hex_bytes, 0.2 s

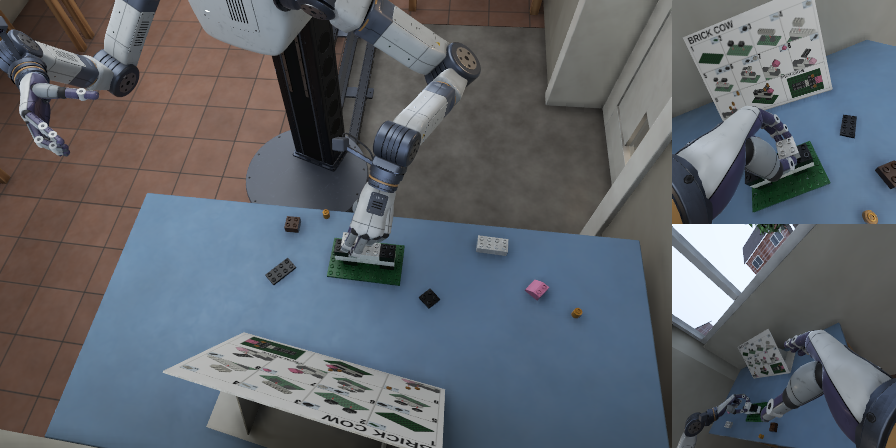R -548 662 643, 93 19 -30, -31 3 -95, 96, tips 15 -12 123, 21 106 124, 4 106 125, -13 107 122, -28 104 102. L -53 904 493, -36 93 -4, 14 9 99, 26, tips 15 -27 124, 23 -68 125, 6 -68 125, -10 -42 56, -22 -42 51. Base. Camera 1002, -8 86 51, 100 9 0

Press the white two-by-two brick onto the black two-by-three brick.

80080080080080080000080080080080080080080080080080080080080080080080880180A7FC80D80CE32800800800800800800800800800800800800800800800800800800
